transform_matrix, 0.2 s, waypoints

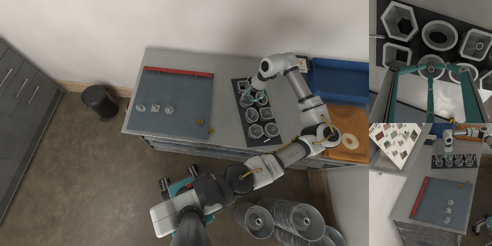R 421 -582 56, -1 0 -100, -85 53 1, 27, tips 0 -20 199, 17 10 200, -17 10 199. Base. Camera 114 -34 914, 33 -13 -93, -38 -92 -1
matrix: -0.533 -0.846 -0.013 0.421 -0.846 0.533 0.003 -0.582 0.005 0.012 -1.000 0.056; gripper: 0.027; thumb: 0.000 -0.020 0.199; index: 0.017 0.010 0.200; middle: -0.017 0.010 0.199
base: 0.000 0.000 0.000

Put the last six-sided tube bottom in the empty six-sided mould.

matrix: -0.495 -0.869 -0.015 0.429 -0.869 0.495 0.003 -0.552 0.005 0.015 -1.000 0.092; gripper: 0.031; thumb: 0.000 -0.022 0.199; index: 0.019 0.011 0.200; middle: -0.019 0.011 0.199
